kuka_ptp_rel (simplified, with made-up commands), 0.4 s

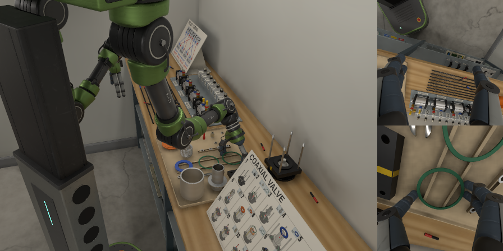R joints -3 14 70 -39 -91 -79, 542 -267 880, 0 0 -100, 11 99 0, 88, tips 0 -53 145, 12 53 146, -12 52 146. L joints 7 -6 131 -34 -99 -135, 414 320 1092, 0 0 -100, 42 91 0, 126, tips 0 75 145, 12 -74 147, -12 -74 147. Torso joints 786. Base. Camera -461 -785 1780, 66 51 -55, 61 -79 1

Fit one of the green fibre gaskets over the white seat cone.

R: PTP_REL {A1 -0.01, A2 -0.58, A3 4.53, A4 -0.35, A5 -2.93, A6 -2.06}
R: GRIP(71.6)
R: SET_thumb({thumb_x 0.0, thumb_y 4.8, thumb_z 0.8})
R: SET_index({index_x 0.0, index_y -3.3, index_z 0.8})
R: SET_middle({middle_x 0.0, middle_y -3.2, middle_z 0.8})
